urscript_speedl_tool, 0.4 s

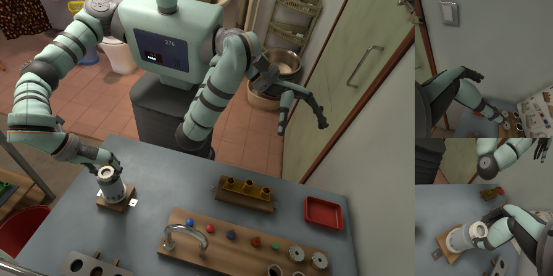R -221 543 339, 0 100 0, 100 0 5, 32, tips 12 17 104, 17 62 106, 3 61 105. L 229 335 341, 24 60 -76, -97 5 -26, 81, tips 13 10 103, 18 -89 104, 3 -89 105. Base. Camera 689, 6 75 66, 100 -9 0

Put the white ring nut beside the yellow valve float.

speedl(in_tool([-0.002, 0.000, -0.012, 0.00, 0.01, -0.76]), a=5) # right
rq_move(201) # right
set_thumb([0.000, 0.000, 0.000]) # right
set_index([0.000, 0.000, 0.000]) # right
set_middle([0.000, 0.000, 0.000]) # right
speedl(in_tool([0.000, -0.001, 0.001, 0.00, 0.00, 0.00]), a=5) # left
rq_move(0) # left
set_thumb([0.000, 0.000, 0.000]) # left
set_index([0.000, 0.000, 0.000]) # left
set_middle([0.000, 0.000, 0.000]) # left
set_base([0.000, 0.000, 0.000])
